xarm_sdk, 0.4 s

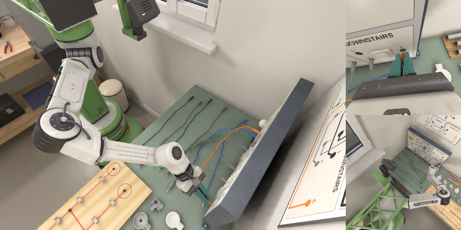R 995 -61 982, 76 -1 -64, -1 -100 0, 10. Base. Camera 994 -226 1691, -39 43 -81, 76 65 -2
arm.set_servo_cartesian([994.9, -61.5, 982.5, -179.9, -49.9, -0.7])
arm.set_gripper_position(91)
base.move(0.0, 0.0, 0.0)

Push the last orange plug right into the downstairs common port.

arm.set_servo_cartesian([1016.9, -61.2, 982.7, -180.0, -49.9, -0.7])
arm.set_gripper_position(1)
base.move(-0.3, 0.0, 0.0)
